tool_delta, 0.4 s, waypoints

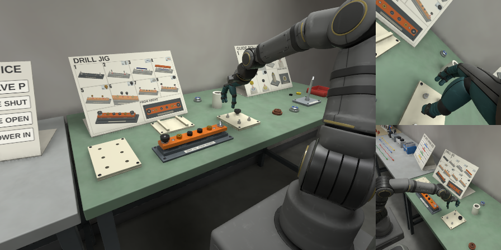R 167 280 778, 0 100 2, -33 -2 94, 53, tips 12 7 105, 20 72 105, 6 72 106. Base. Camera 369, 0 44 90, 100 0 0

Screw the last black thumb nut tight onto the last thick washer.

R431531526502501497501t500500500i500500500m500499500 B500500500
